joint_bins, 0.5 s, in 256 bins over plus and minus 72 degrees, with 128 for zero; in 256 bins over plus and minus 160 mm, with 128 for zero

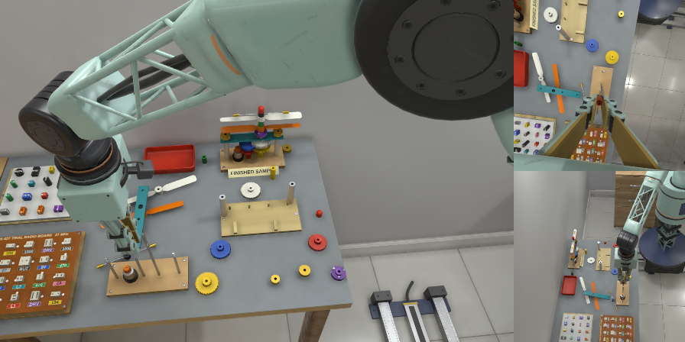R joints 56 55 71 -1 55 154, 563 -804 163, -1 0 -100, 50 86 -1, 11. Torso joints 155. Base. Camera 600 -331 879, -37 -51 -78, -81 58 1

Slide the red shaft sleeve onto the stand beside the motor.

128 130 129 128 124 128 0 128 128 128 128
